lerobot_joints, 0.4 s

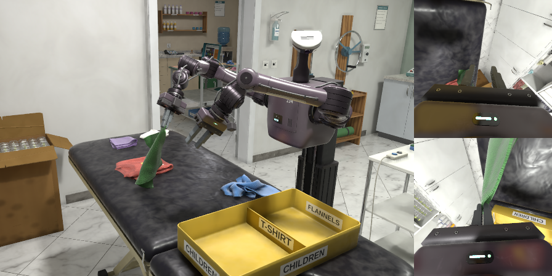R joints 120 41 -104 89 -59 12 53, 650 -131 1160, 51 34 -79, -85 7 -52, 3. L joints 116 39 -98 87 -62 9 53, 651 112 1160, 51 -35 -78, 85 7 52, 36. Torso joints 721. Base. Camera 1244 1192 1576, -49 -82 -31, -86 51 2
{"right_j1.pos": 120.4, "right_j2.pos": 41.1, "right_j3.pos": -104.0, "right_j4.pos": 88.5, "right_j5.pos": -59.2, "right_j6.pos": 11.7, "right_j7.pos": 53.3, "right_grip.pos": 3, "left_j1.pos": 116.0, "left_j2.pos": 39.4, "left_j3.pos": -97.8, "left_j4.pos": 87.3, "left_j5.pos": -61.9, "left_j6.pos": 8.5, "left_j7.pos": 52.7, "left_grip.pos": 33, "t1.pos": 721.4, "forward.pos": 0.0, "left.pos": 0.0, "turn_left.pos": 0.0}

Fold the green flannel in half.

{"right_j1.pos": 120.6, "right_j2.pos": 42.3, "right_j3.pos": -103.3, "right_j4.pos": 89.7, "right_j5.pos": -58.7, "right_j6.pos": 13.4, "right_j7.pos": 52.0, "right_grip.pos": 0, "left_j1.pos": 117.0, "left_j2.pos": 41.4, "left_j3.pos": -99.6, "left_j4.pos": 87.2, "left_j5.pos": -60.2, "left_j6.pos": 12.3, "left_j7.pos": 52.0, "left_grip.pos": 33, "t1.pos": 721.4, "forward.pos": 0.0, "left.pos": 0.0, "turn_left.pos": 0.0}
